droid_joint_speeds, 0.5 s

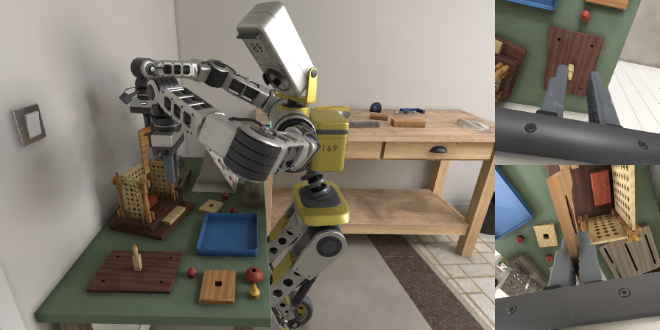R joints 119 -1 -105 53 -58 96 -21, 502 17 328, 0 0 -100, 96 -29 0, 6. L joints 125 65 -101 111 -69 104 46, 371 290 307, 0 0 -100, 3 100 0, 22. Torso joints 366. Base. Camera 171 997 633, 2 -92 -39, -100 -2 0

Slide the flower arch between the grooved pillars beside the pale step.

[-0.03, 0.04, -0.04, 0.10, 0.00, -0.08, 0.04, 1.00, 0.00, 0.00, 0.00, 0.00, 0.00, 0.00, 0.00, 0.80, -0.001, 0.000, 0.000, 0.000]
